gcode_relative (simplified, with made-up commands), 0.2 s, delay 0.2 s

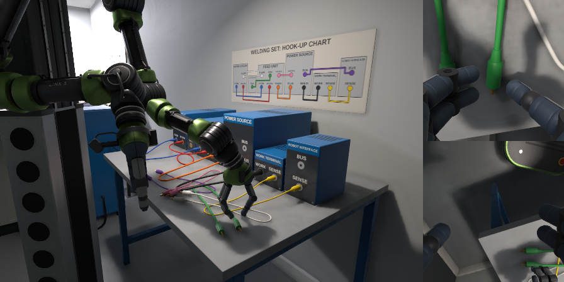R 230 -292 1001, 6 2 -100, -30 95 0, 84, tips 0 -51 145, 12 50 147, -12 50 147. L 464 -110 850, -2 -11 -99, 99 16 -4, 25, tips 0 21 145, 12 -22 146, -12 -21 146. Base. Camera 362 -800 1230, 4 97 -22, 100 -4 0

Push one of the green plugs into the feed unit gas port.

T1 G91 G1 X0.0 Y0.0 Z0.0 A0.0 B0.0 C0.0 S84.3
T2 G91 G1 X-0.3 Y-0.1 Z-4.4 A0.0 B0.0 C0.0 S26.0
T2 M100 (thumb) 0.0 7.1 2.7
T2 M100 (index) 0.0 -5.1 2.0
T2 M100 (middle) 0.0 -5.3 1.6
